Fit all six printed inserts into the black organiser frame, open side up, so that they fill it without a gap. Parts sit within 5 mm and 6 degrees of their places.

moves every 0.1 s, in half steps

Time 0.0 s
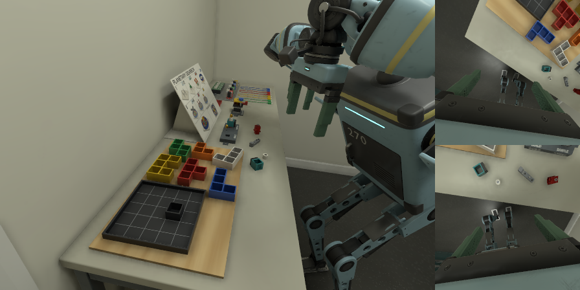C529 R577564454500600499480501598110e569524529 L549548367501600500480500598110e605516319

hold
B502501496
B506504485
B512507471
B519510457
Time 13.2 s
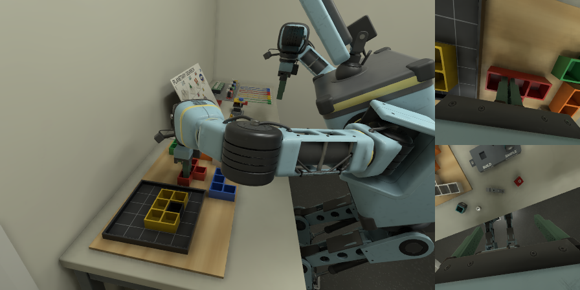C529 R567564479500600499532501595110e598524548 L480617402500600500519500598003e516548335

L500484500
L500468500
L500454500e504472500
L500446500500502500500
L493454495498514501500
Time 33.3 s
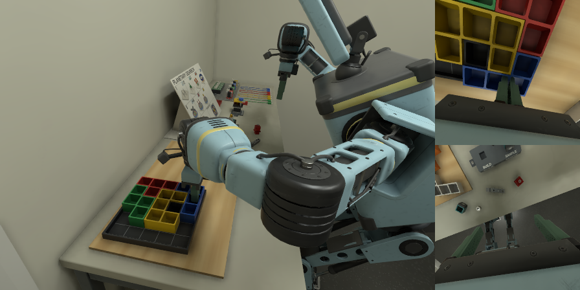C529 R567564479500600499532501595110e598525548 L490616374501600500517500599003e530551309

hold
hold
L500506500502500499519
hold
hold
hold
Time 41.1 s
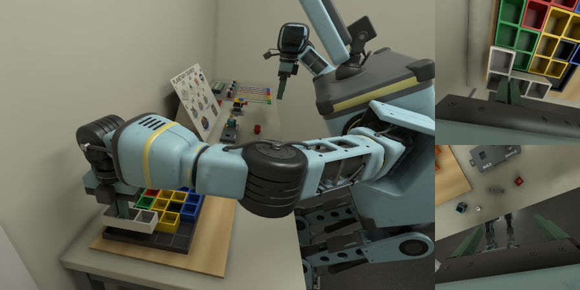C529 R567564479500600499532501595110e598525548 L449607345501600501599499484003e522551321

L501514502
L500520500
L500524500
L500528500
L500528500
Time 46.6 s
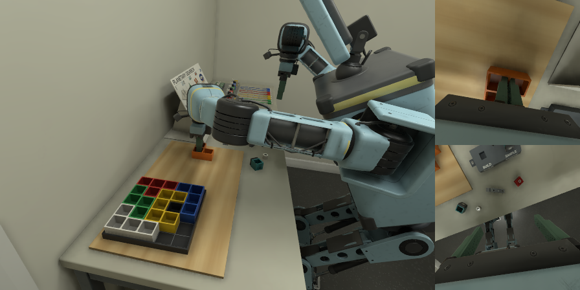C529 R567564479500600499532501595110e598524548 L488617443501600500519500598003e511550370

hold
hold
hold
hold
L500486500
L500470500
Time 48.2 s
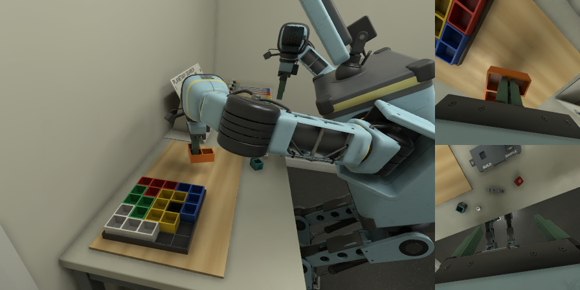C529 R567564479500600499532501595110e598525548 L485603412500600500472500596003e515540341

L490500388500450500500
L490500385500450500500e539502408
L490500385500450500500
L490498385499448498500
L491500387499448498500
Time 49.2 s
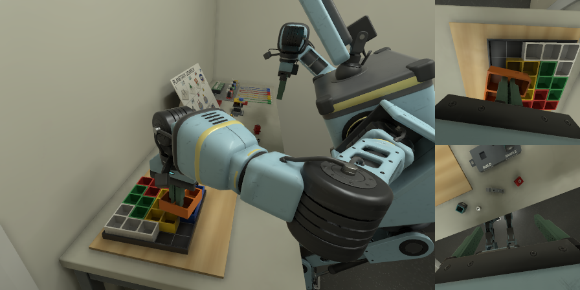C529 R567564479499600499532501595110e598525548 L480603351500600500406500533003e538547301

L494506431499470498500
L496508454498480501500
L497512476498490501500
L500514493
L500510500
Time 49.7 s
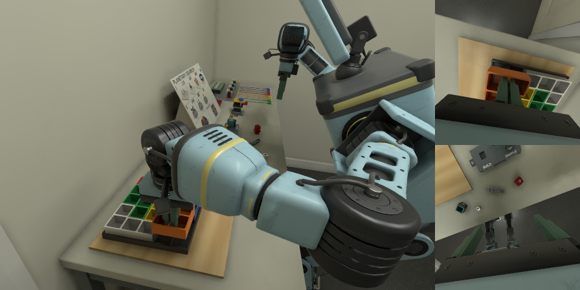C529 R567564479500600499532501595110e598525548 L479605340501600499401501517003e542550297

hold
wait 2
L499502503
L499506503
L499510503502498499500
L500512500
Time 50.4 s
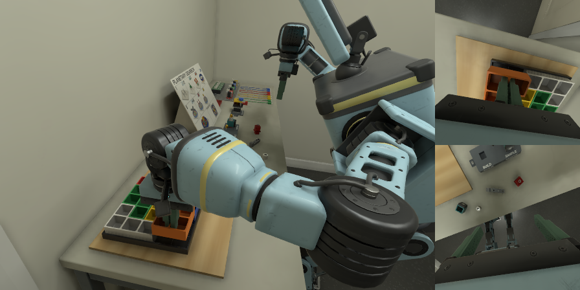C529 R567564479500600499532501595110e598524548 L479607341501600499401501516003e542550297

L500518500
L500524500
L500528500
L500528500
L500524500e499498503
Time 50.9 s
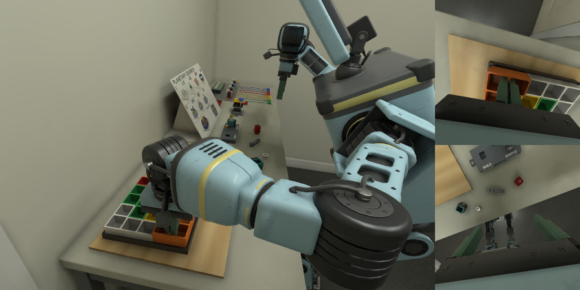C529 R567564479500600499532501595110e598524548 L479613341501600500401501516003e542552297

L500514500
L501506502
hold
hold
L500502500500500500519
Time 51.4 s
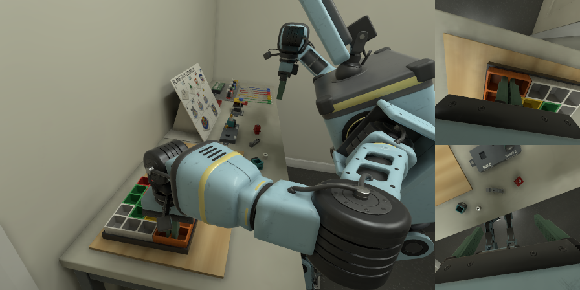C529 R567564479500600499532501595110e598524548 L479616341501600500401501516003e542551297

hold
L500500500
hold
L500492500
L500480500
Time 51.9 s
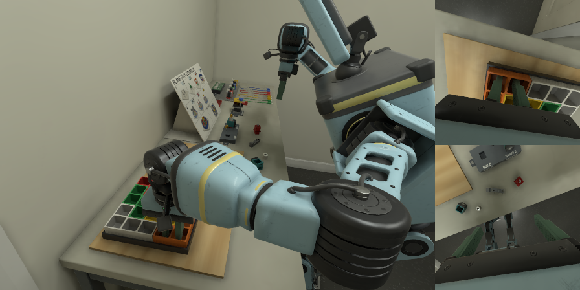C529 R567564479500600499532501595110e598524548 L479615341501600500401501516022e542551297

L500466500
L500458500
L503462494
L509470481
L519470461
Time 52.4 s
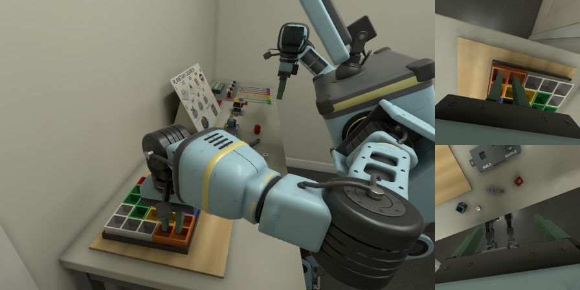C529 R567564479500600499532501595110e598524548 L480606339501600500401501516022e544550296

L528460442
L536448428
L541444420
L540442418
L539446424
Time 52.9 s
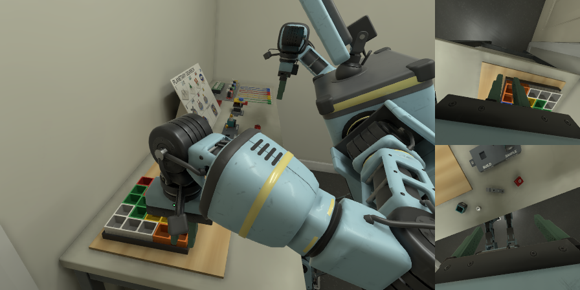C529 R567564479500600499532501595110e598524548 L489592320500600500401500516022e557554287

L533454437
L522468455
L512480472
L505494488
hold
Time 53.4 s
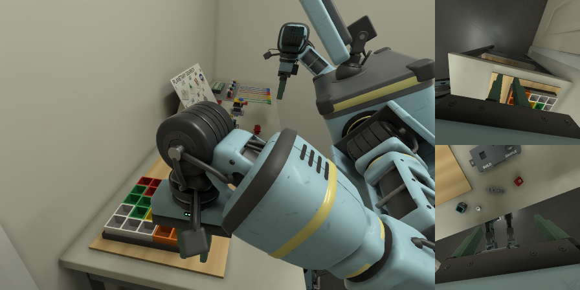C529 R567564479500600499532501595110e598524548 L494584309500600500401500516022e562556285

hold
L501500502
hold
hold
hold
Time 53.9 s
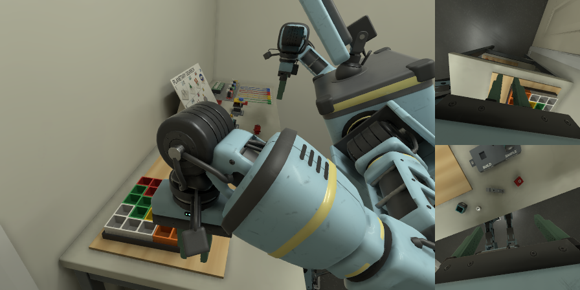C529 R567564479500600499532501595110e598524548 L495584309501600500401501516022e562556285

hold
hold
hold
hold
hold
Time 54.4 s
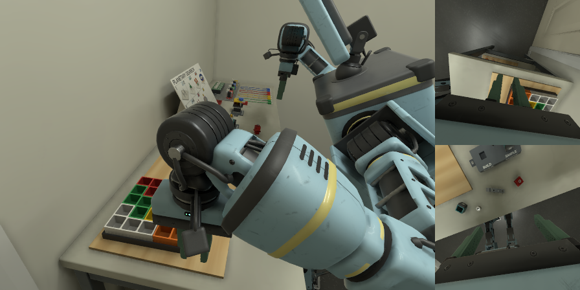C529 R567564479500600499532501595110e598524548 L495584309501600500401501516022e562556285

done
